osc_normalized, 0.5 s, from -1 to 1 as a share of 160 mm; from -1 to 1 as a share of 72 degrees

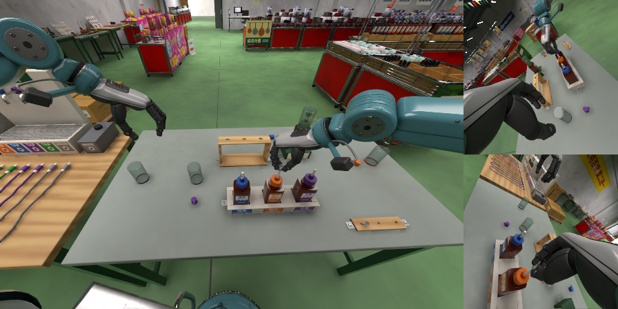R 472 -63 1008, 1 1 -100, 46 89 1, 4, tips 15 37 125, 25 56 125, 7 56 126. L 437 309 1093, 0 0 -100, -57 82 0, 44, tips 15 -17 124, 24 -77 125, 7 -76 125. Base. Head 12 45. Camera 158 17 1341, 70 15 -70, 21 -98 0

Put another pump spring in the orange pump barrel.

[0.003, -0.004, -0.038, -0.008, 0.000, 0.002, 1.00, 0.000, 0.000, 0.000, 0.000, 0.000, 0.000, 0.000, 0.000, 0.000, 0.000, 0.000, 0.000, 0.000, 0.000, 0.000, 0.07, 0.000, 0.000, 0.000, 0.000, 0.000, 0.000, 0.000, 0.000, 0.000, 0.000, 0.000, 0.000, 0.000, 0.000]
